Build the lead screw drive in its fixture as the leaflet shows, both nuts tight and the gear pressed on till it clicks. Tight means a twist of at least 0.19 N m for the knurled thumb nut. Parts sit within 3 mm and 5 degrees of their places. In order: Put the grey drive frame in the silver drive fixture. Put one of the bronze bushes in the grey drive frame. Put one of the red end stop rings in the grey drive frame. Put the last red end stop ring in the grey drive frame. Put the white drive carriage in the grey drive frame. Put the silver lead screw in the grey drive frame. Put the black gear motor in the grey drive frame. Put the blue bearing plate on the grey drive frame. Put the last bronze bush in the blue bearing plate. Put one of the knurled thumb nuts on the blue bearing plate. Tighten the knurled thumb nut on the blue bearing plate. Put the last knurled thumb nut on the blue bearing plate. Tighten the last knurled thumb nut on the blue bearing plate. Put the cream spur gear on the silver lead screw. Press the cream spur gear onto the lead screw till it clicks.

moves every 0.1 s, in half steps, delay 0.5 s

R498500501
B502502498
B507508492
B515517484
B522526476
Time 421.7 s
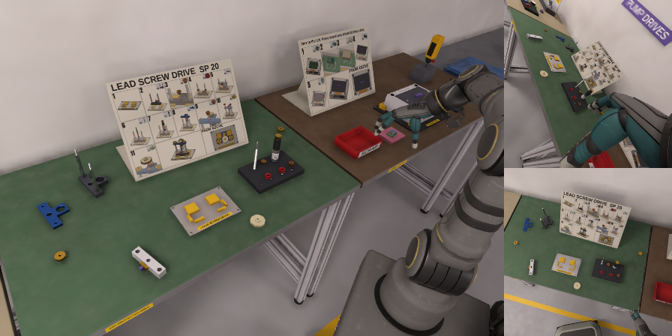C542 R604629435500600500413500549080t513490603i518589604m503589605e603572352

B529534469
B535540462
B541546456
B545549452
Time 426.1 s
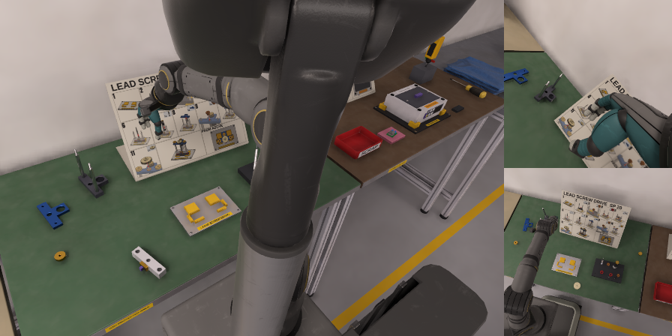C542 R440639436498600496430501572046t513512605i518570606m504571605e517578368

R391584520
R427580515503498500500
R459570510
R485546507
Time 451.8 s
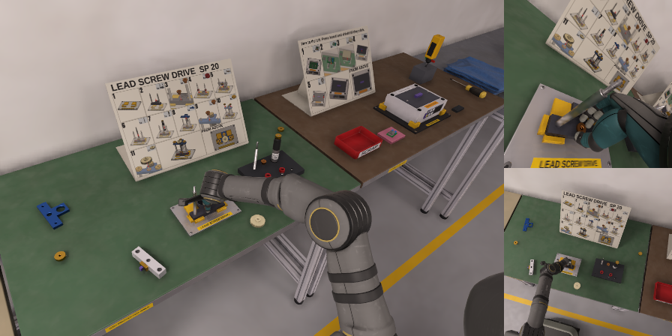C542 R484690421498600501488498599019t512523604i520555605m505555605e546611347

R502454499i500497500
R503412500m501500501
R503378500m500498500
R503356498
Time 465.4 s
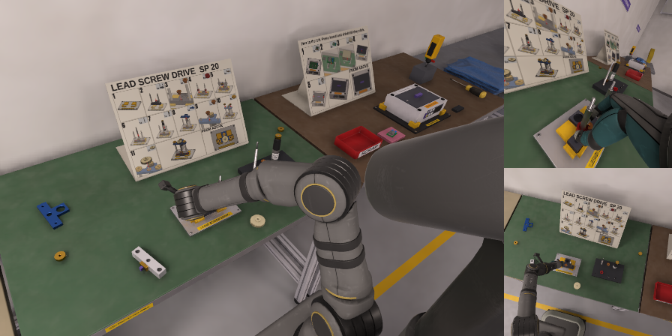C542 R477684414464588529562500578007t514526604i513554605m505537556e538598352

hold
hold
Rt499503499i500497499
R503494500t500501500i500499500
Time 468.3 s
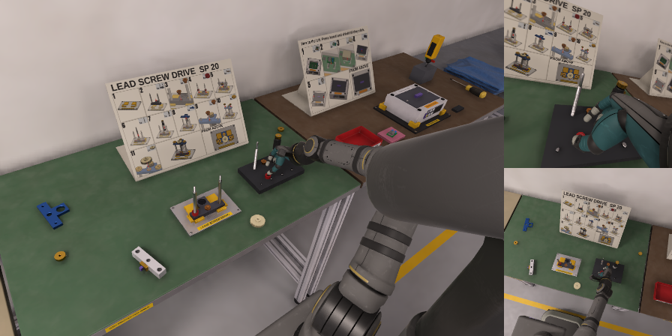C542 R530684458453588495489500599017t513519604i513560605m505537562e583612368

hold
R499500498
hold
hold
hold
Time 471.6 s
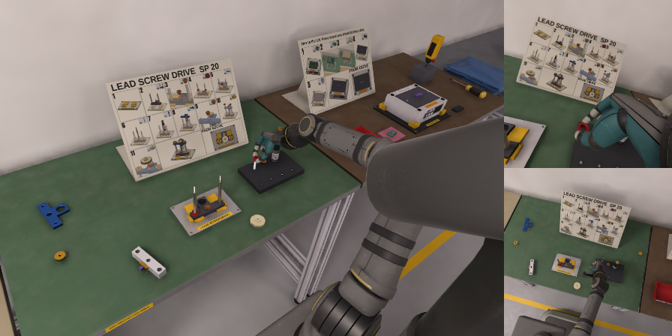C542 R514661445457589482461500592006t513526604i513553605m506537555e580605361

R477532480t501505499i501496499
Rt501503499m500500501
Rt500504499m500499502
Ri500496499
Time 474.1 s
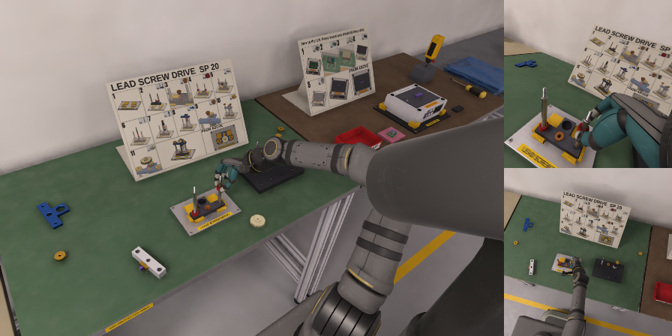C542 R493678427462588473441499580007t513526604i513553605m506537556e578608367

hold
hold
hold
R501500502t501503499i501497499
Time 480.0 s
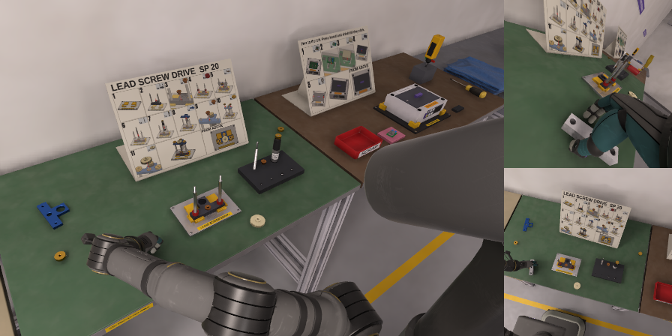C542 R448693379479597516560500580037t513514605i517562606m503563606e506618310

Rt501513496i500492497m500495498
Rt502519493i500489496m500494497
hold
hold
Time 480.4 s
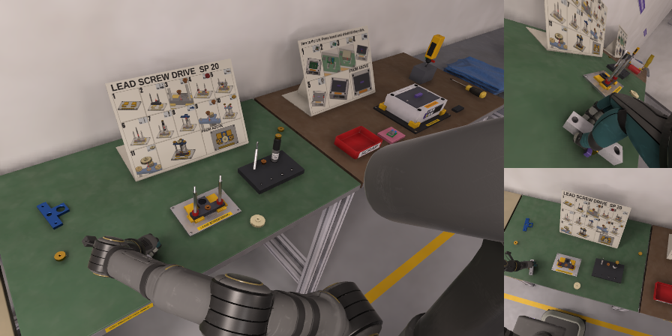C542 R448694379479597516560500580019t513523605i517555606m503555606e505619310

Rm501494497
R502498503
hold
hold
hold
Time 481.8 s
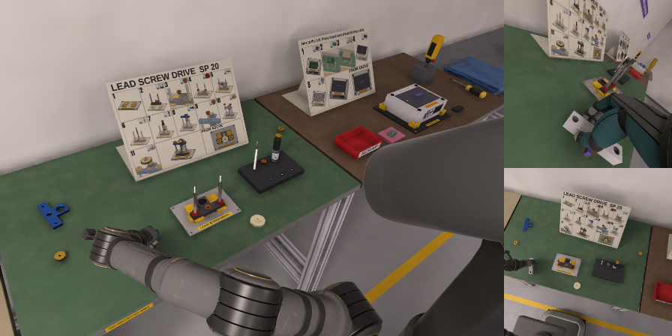C542 R450682381478597513551500586017t513525604i518554605m504554605e513609312

R580450597502418496500
R579462596503428498500
R576480595503434498500
R567498587504444499500e468510528
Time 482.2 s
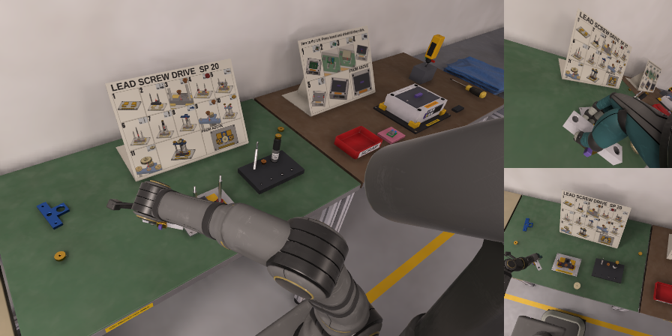C542 R460663393477597501504500600017t513525604i518554605m504554605e535594324

R550518565503460500500e458512521
R527528540503476500500e461512516
R512524518503488500500e476508509
hold
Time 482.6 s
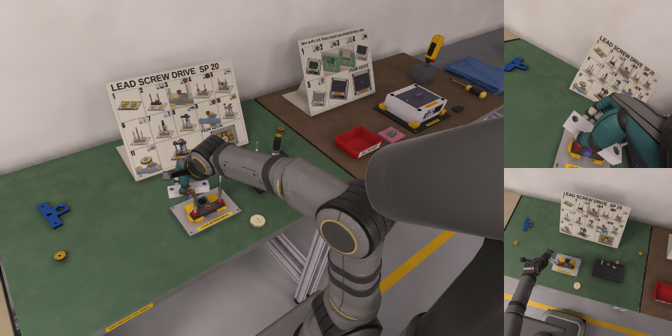C542 R473656408481598490461501592017t513525604i518554605m504554605e545591333

hold
hold
hold
hold
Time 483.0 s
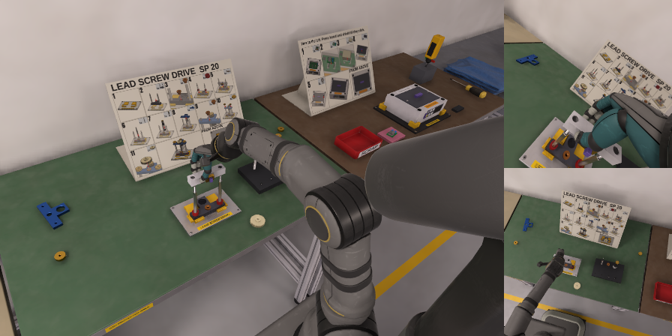C542 R480658418484598488442501581017t513525604i518554605m504554605e539593336

hold
hold
R499500498
hold
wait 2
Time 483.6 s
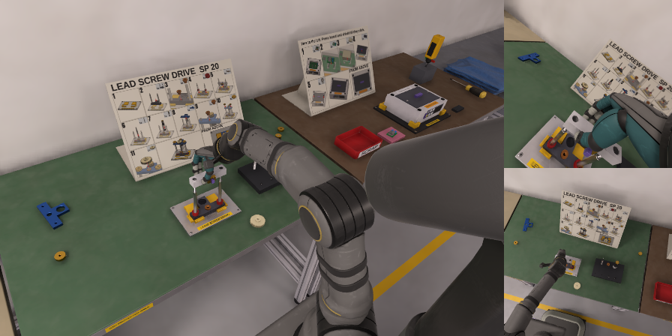C542 R481660418484598488441500581017t513525604i518554605m504554605e538593336

R501498502
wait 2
R501500502500500503500
R501502502
R503508500501500504500
R501512502500500503500
R501520502
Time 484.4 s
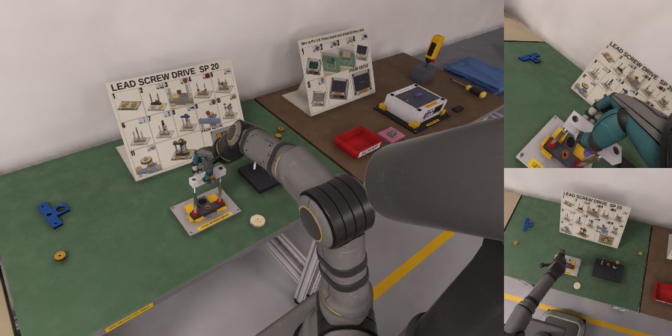C542 R480660418484598488441500581017t513525604i518554605m504554605e538593336

R501526502e483504501
R501530502
R501532502
R501538502
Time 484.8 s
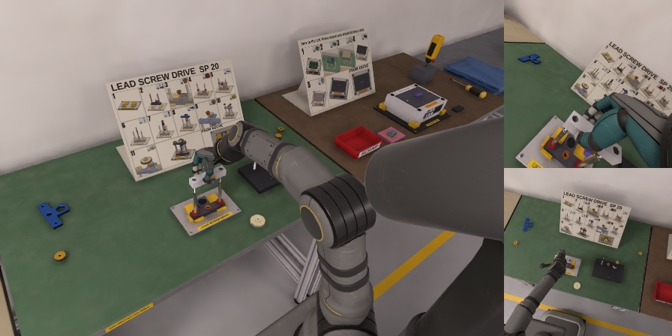C542 R480661418482598489441499580017t513525604i518554605m504554605e539593336

R501548502e474512506
R500556500e465514505
R501562502e458518505
R501566502e458520508
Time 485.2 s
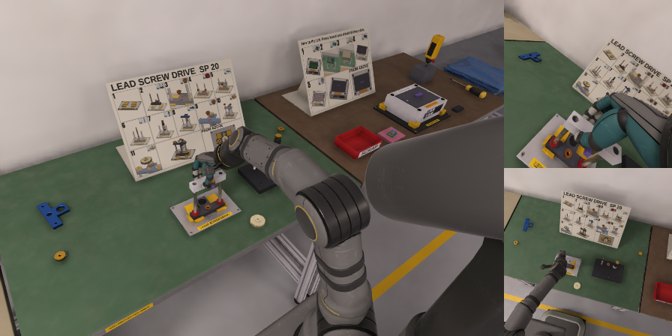C542 R480665418482598488441499580017t513525604i518554605m504554605e536594336

R501566502e458522508
R500560500e459524507
R501550502e460524504
R501532502e470518501
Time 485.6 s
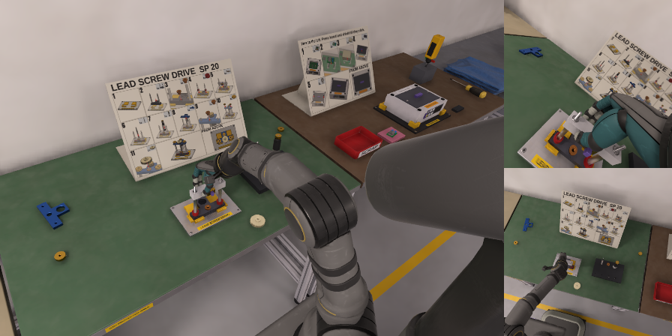C542 R480673418482598488441499580017t513525604i518554605m504554605e531596337

R501518502
hold
hold
hold
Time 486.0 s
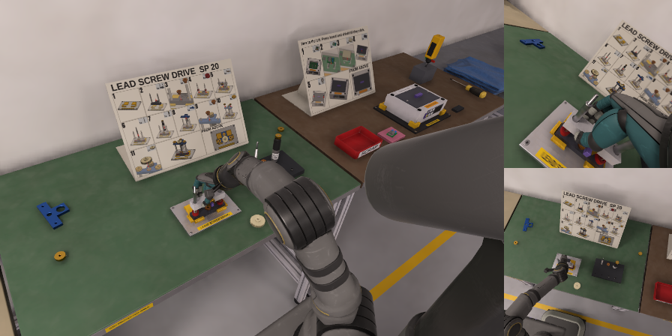C542 R480683418482598488441499580017t513525604i518554605m504554605e525600339

R501498502t502515495m500495498
R503492500t501506499i500496499m500498500
R504464502t500499500i500501500m500501500
R504432502t500499500m500501500
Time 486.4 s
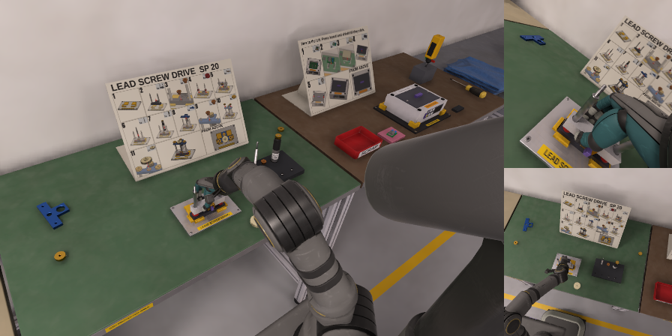C542 R480686418482598488441499581017t513525604i518554605m504554605e522601339

R502396503t500499500i500502500m500502500
R501374502t500498500i500502500m500502500
R500360500t500495500i500505500m500505500
R500356500t500494500i500506500m500505500
R500356500
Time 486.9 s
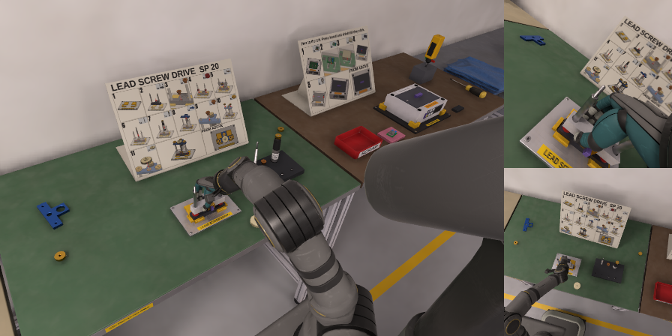C542 R481683418482598488441499580020t513523604i518555605m504556606e524600337

R500364500
R500402500
R500444500
hold
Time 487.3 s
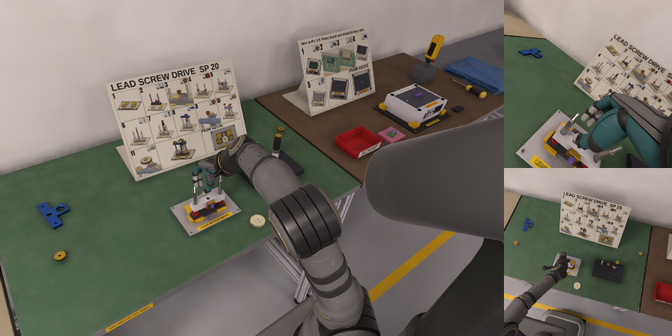C542 R481664418482598489441498580026t513520604i518559605m504559606e530596332

hold
hold
hold
hold
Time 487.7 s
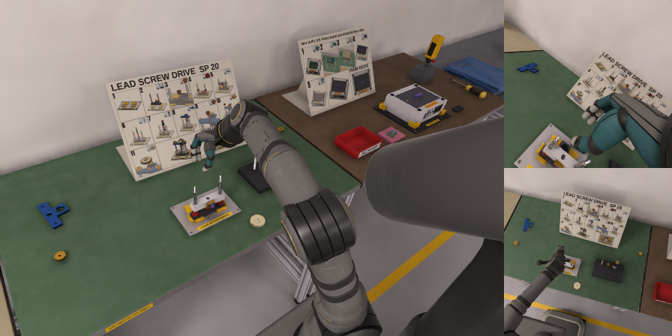C542 R481644418482598489441499581033t513517604i518562605m504562606e532595330

hold
R502494503
R505482503502502503500
R509462505505504503500e522490495
R516438508508508507500e535486493
R526418510509510511500e545484492
R538404516508514514500e555484495
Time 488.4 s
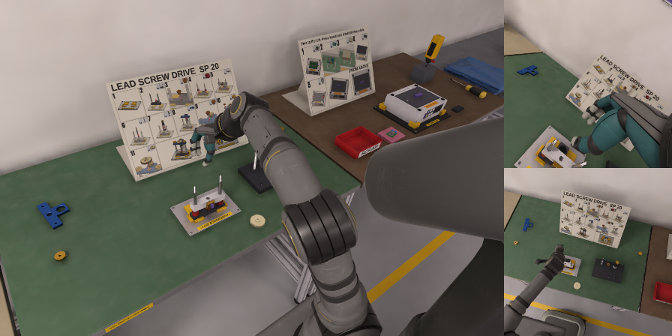C542 R480642418482598488441499581033t513517604i518562605m504562606e532595330

R551400523508518517500e565484502
R564404536505522516500e571484512
R578418550502528519500e577488526
R589440567497532518500
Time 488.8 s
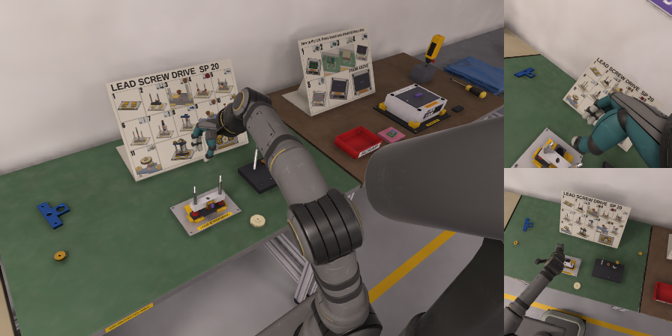C542 R482636418480598492443495582033t513517604i518562605m504562606e536593329

R594472583490536516500
R593508597483540511500e559508574
R588544607480542503500e542514584
R576580611479542496500e518522590
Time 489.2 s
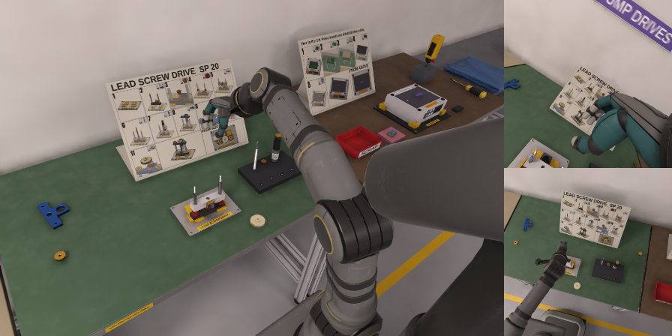C542 R490620422471596499452487587033t513517604i518562605m504562606e547591330

R562608609479540486500e501528594
R549624604483538478500e483534591
R535628592485536471500e468536585
R525624580491532466500e455538575
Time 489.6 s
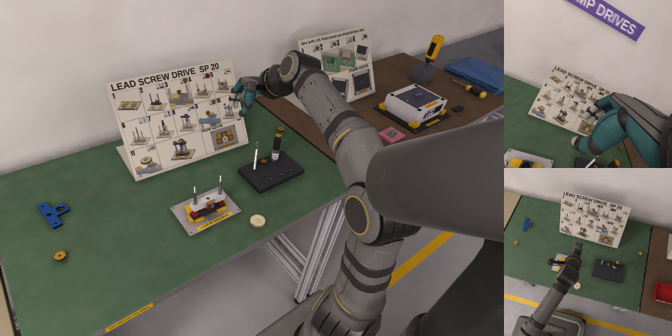C542 R505615435462593500472488595033t513517604i518562605m504562606e557591340

R515612567494528464500e447538562
R510596554500522464500e445536549
R502576542504518466500e446532535
R499558531506514469500e453526525
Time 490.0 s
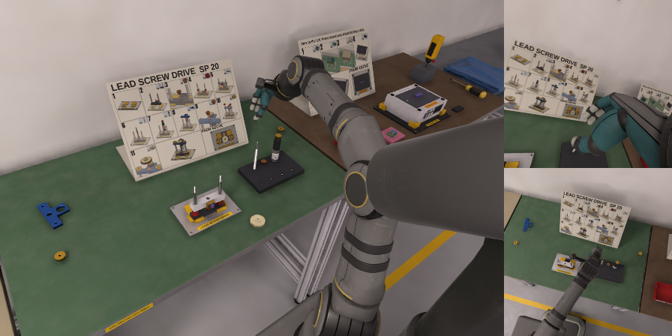C542 R515632452468595497493501600033t513517604i518562605m504562606e556596355

R497540522507510477500e461520516
R497524515505506483500
R499512508
hold
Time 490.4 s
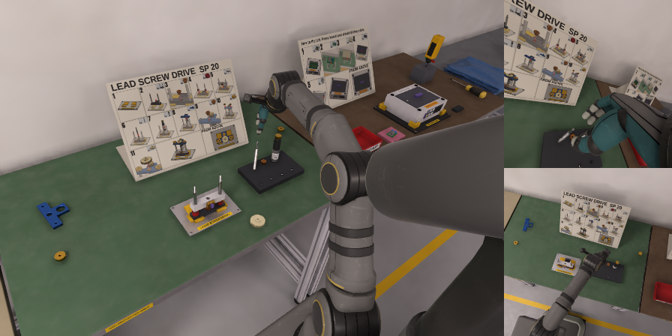C542 R518650463486599496509505599033t513517604i518562605m504562606e548602365

hold
hold
hold
Rt500498501i500503501m500501500
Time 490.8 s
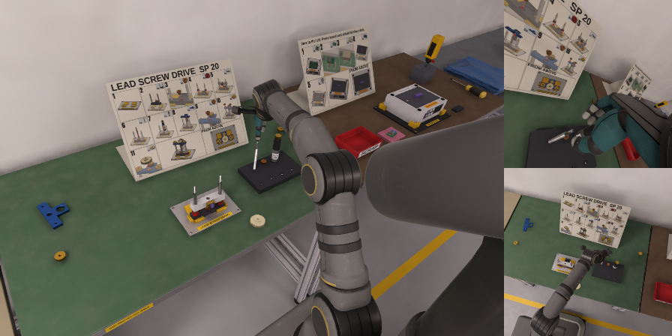C542 R518657467499600499515501599033t513517604i518562605m504562606e543605367

Rt499491502i500511502m500507501
Rt500482501i501520501m500517501
Rt500477498i501521498m501523500
Rt500482497i501515497m501520499
Ri501507498
hold
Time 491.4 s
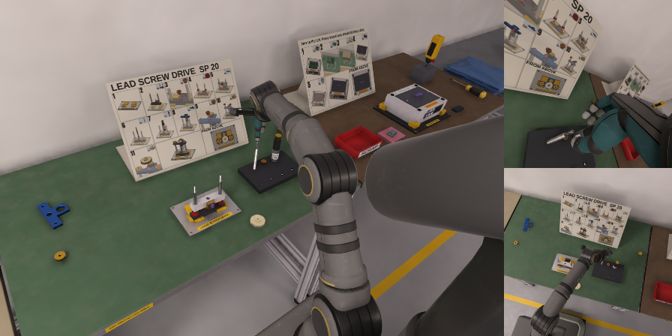C542 R518657467500600500515500599039t513514605i518567607m504564606e543605367

hold
R500504500t500505501i500498500m501499499
R500510500t500511501i500492501m501493499
R500516500502500499500t500515501i500488501m500489500
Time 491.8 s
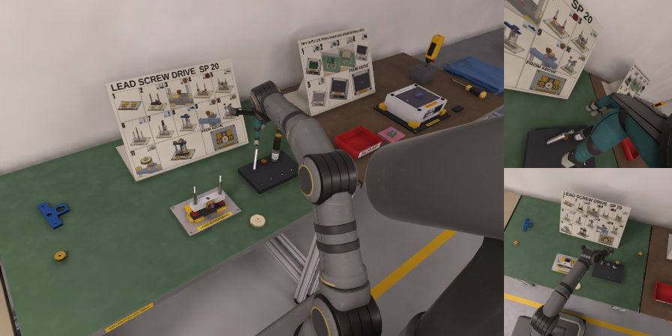C542 R518657467500600500515500599080t513491604i520587605m505588606e543605367

R500518500t500512500i500487500m500488500
R498518501t500511500i500489500m500488500
R498520501500498500500t500512500i500489500m500488500
R500536500t500513500i500488500m500488500
R500552500t500512500i500488500m500488500
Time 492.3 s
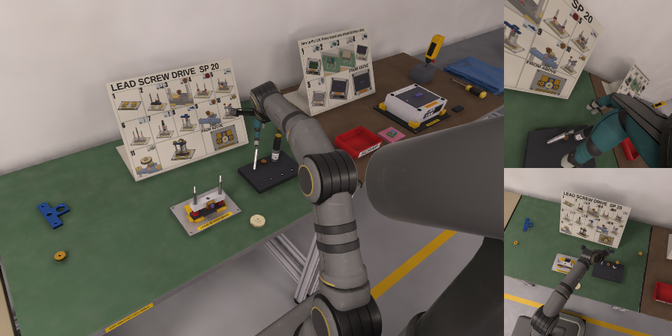C542 R518658467500600500515500599073t513498605i520583605m506585605e543605367

R500560500t500503500i500495500m500489500
R500558500t500504500i500493500m500494500
R501542502t500508500i500494500m500495500
R501524502t500505500i500494500m500495500
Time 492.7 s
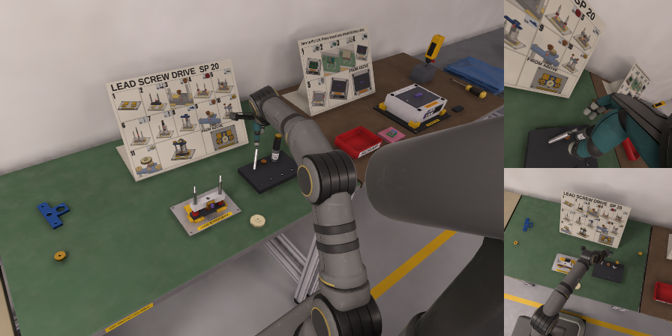C542 R518661467500600500515500599043t513513605i520568606m505569605e543606367

R501512502t500505500i500494500m500495500
Rt500505500i500494500m500495500
Rt500506500i500494500m500495500
R500500500t500506500m500495500
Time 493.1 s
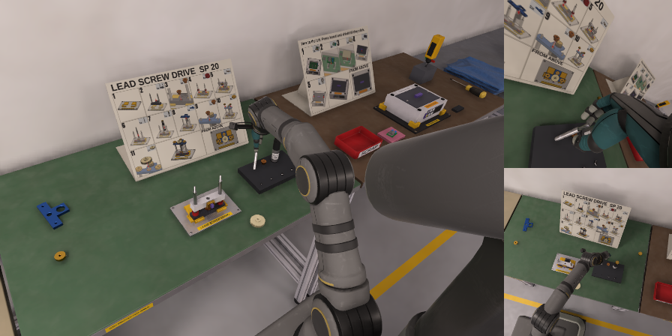C542 R518670467500600500514500599025t513520605i520558606m505558605e542607368

Rt500503499i500497499m500498499
Rt501508497i499495498m500496498
Rt500501500i500499500m500498500
Rm500501500
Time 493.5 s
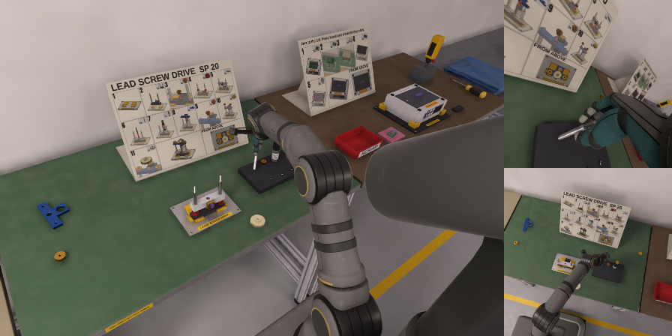C542 R518672467500600500514500599011t513527605i520550606m505552605e541607368

R500486500t500504498i500498499m500499499
R500464500t501506498
R496446485t500504498
R489438463t500504499m500498499
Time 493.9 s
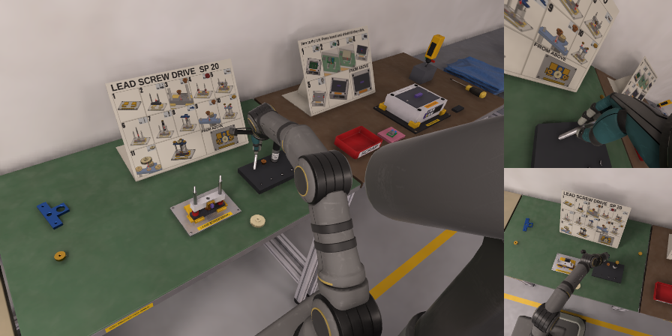C542 R518672467500600500514500599002t513532604i520546605m505548605e541607368

R477440429i499498500m500497500
R465444398
R453450374t501504499
R446456362i499497499
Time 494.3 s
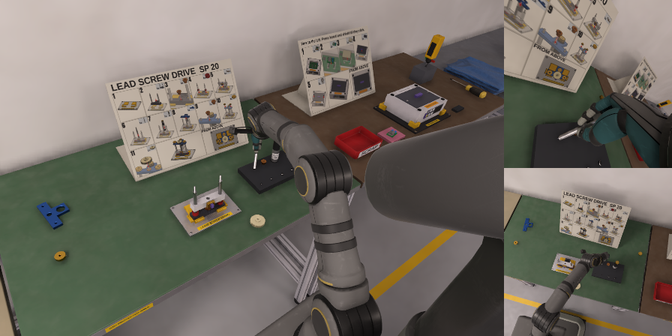C542 R518670467500600500514500599002t513533604i520546605m506548605e542606368

R439464359t501505499
R433470359
R426480365t500504499i500498499
R416488375t500503499i500499499m500499499
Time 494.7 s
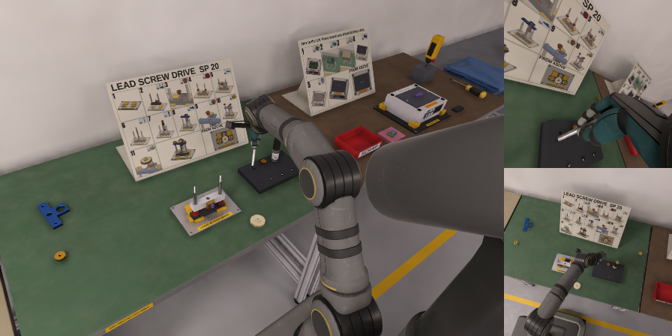C542 R514660456500600501514499599002t513532604i520546605m506548605e543598356

R412502402t500502499
R410516441i500499500
R423528480t501503499
R444532506t501504499i500498500m499498499
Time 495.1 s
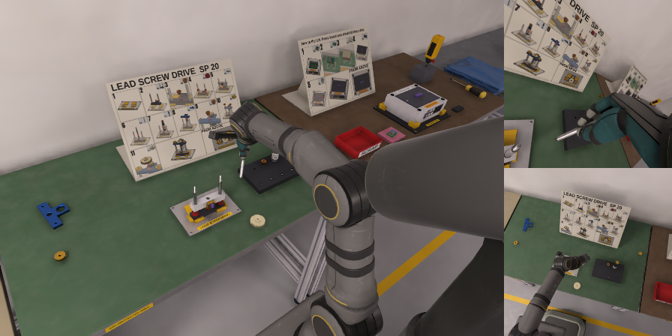C542 R504654434500600501514499599002t513532605i520546605m506548605e546592341

R466528515t501505499i499497499m499497499
R483518511500500500500
hold
hold
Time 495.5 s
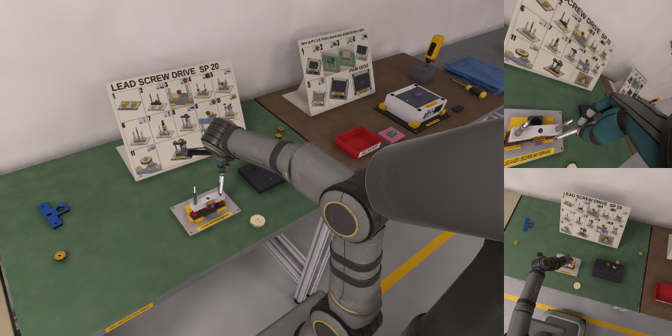C542 R491655419500600501514499599003t513532604i520546605m506548605e544592340

Rt500503499i500498499m500499499
Rt500502499i500499499
Ri500499500
R500500500503500500500
